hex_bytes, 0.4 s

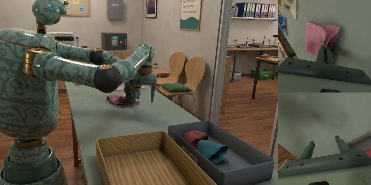R 26 337 1070, -1 100 2, 100 1 -3, 70. L -57 429 1371, -31 75 58, 36 66 -66, 6. Base. Camera 469, 1 28 96, 100 -2 0

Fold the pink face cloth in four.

8008008008008008005E38047EF7BB8027F8801C7E800800800
